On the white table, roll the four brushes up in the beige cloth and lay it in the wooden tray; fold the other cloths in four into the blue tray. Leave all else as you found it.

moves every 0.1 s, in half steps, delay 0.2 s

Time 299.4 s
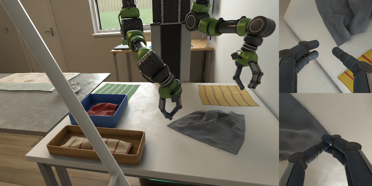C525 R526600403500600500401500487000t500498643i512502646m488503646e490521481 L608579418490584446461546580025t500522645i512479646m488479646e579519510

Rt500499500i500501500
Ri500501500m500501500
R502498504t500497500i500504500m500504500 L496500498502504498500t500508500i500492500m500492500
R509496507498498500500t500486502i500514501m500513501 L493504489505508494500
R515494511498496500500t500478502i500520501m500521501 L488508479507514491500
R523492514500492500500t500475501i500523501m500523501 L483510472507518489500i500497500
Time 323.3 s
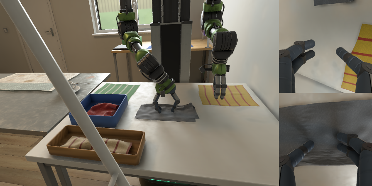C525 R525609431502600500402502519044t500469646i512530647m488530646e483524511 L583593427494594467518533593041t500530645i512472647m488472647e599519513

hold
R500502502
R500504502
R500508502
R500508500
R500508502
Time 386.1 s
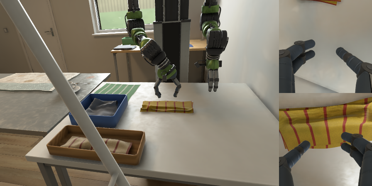C525 R529599448500600500402500519061t500460646i512539647m488539647e494524533 L584594450495595470518530594041t500530645i512472647m488472646e604523533

R496534496
R496530496
R496526498
R498522498
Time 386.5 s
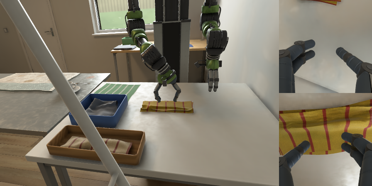C525 R528605447500600501402499519061t500460646i512539647m488539647e494523530 L584594450495595470518530594041t500530645i512472647m488472646e604523533

R498514500
hold
hold
hold
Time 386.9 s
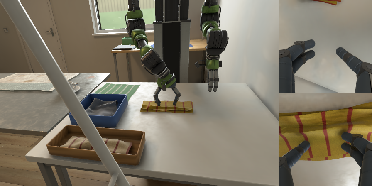C525 R528609446500600500402500519061t500460646i512539647m488539647e494523529 L584594450495595470518530594041t500530645i512472647m488472646e604523533

hold
R500502502
R500504502
R500508502
R500508502
R500508502
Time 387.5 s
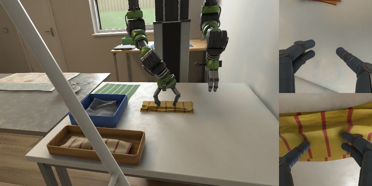C525 R528610446500600500402499519061t500460646i512539647m488539647e494523528 L584594450495595470518530594041t500530645i512472647m488472646e604523533

R500510502
R500508502t500499500
R500506502
hold
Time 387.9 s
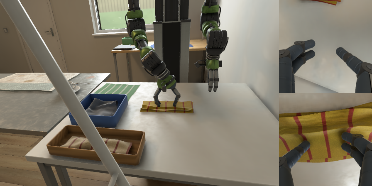C525 R528610446499600500402499519061t500461645i512539646m488539647e495523528 L584594450495595470518530594041t500530645i512472647m488472646e604523533

Rt500504500i500496500m500496500
Rt500505500i500495500m500495500
hold
Rt500505500i500495500m500495500
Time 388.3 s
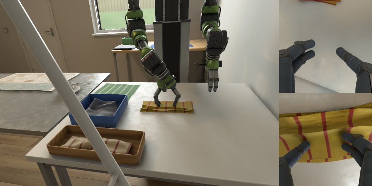C525 R528610446499600500402499519060t500462645i512538646m488538647e495523528 L584594450495595470518530594041t500530645i512472647m488472646e604523533

Rt500505500i500495500m500495500
Rt500505500i500495500m500495500
Rt500505500i500495500m500495500
Rt500505500i500495500m500495500
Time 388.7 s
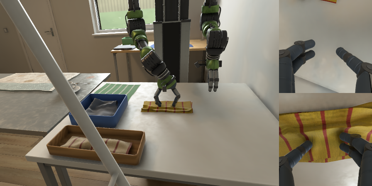C525 R528610446500600500402500519050t500466645i512534646m488534646e495523528 L584594450495595470518530594041t500530645i512472647m488472646e604523533

Ri500495500m500495500
R499506506500500500500t500505500i500495500m500495500
Ri500495500m500495500
Rt500504500m500495500
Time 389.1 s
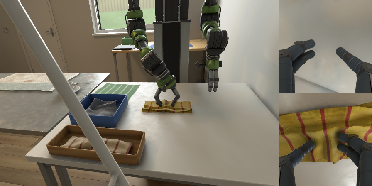C525 R528610446500600500402500519042t500470645i512529646m488529646e495523528 L584594450495595470518530594041t500530645i512472647m488472646e604523533

Rt500504500i500496500m500495500
Rt500504500i500496500m500496500
Rt500504500i500496500m500496500
Rt500504500i500496500m500496500
